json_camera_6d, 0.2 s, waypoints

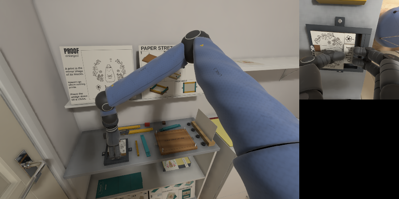R -194 310 704, 0 88 48, 19 47 -86, 18, tips 0 -22 159, 15 19 160, -15 18 160. Base. Head -16 28. Camera 640, 0 -88 -47
{"arm": {"position": [-0.194, 0.310, 0.704], "rotation": [0.981, -0.095, 0.170, 0.194, 0.475, -0.858], "gripper": 0.018, "thumb": [0.000, -0.022, 0.159], "index": [0.015, 0.019, 0.160], "middle": [-0.015, 0.018, 0.160]}, "base": [0.000, 0.000, 0.000], "head": [-0.271, 0.485]}

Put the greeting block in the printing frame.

{"arm": {"position": [-0.193, 0.312, 0.706], "rotation": [0.981, -0.095, 0.169, 0.194, 0.475, -0.859], "gripper": 0.003, "thumb": [0.000, -0.016, 0.156], "index": [0.015, 0.015, 0.158], "middle": [-0.015, 0.013, 0.158]}, "base": [0.000, 0.000, 0.000], "head": [-0.271, 0.485]}
